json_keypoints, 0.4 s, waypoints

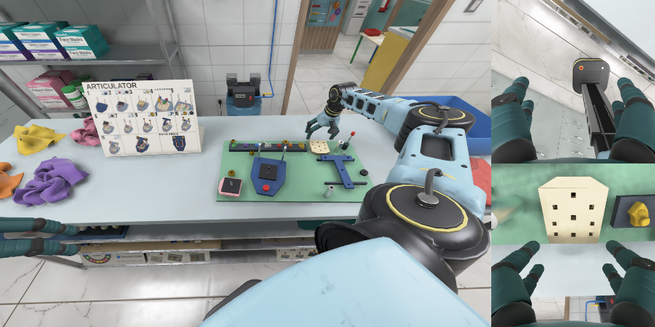R 445 -658 59, 16 -12 -98, 57 82 0, 87, tips 19 -52 131, 19 51 131, -19 51 131, -19 -51 131. L 350 215 275, 0 0 -100, 0 -100 0, 112, tips 19 66 131, 19 -66 131, -19 -66 131, -19 66 131. Base. Head -33 50. Camera 118 -44 574, 54 -35 -76, -55 -84 0
{"right": {"points": [425.5, -644.4, 176.1, 414.6, -702.0, 58.7, 475.6, -614.7, 58.5], "thumb": [18.8, -51.6, 131.0], "index": [18.6, 51.2, 131.3], "middle": [-18.6, 51.3, 131.2], "ring": [-18.6, -51.1, 131.2]}, "left": {"points": [350.5, 215.5, 395.0, 350.2, 149.6, 275.0, 350.1, 281.3, 275.0], "thumb": [18.6, 66.1, 131.0], "index": [18.6, -66.1, 131.0], "middle": [-18.6, -66.1, 131.0], "ring": [-18.6, 66.1, 131.0]}, "base": [0.0, 0.0, 0.000], "head": [-0.580, 0.868]}

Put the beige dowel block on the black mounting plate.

{"right": {"points": [424.4, -642.2, 148.1, 413.0, -700.4, 30.8, 474.9, -613.1, 30.3], "thumb": [18.8, -51.8, 131.0], "index": [18.6, 51.5, 131.2], "middle": [-18.6, 51.5, 131.2], "ring": [-18.6, -51.4, 131.2]}, "left": {"points": [350.1, 215.7, 395.0, 350.0, 149.8, 275.0, 349.9, 281.5, 274.9]}, "base": [0.0, 0.1, 0.000]}
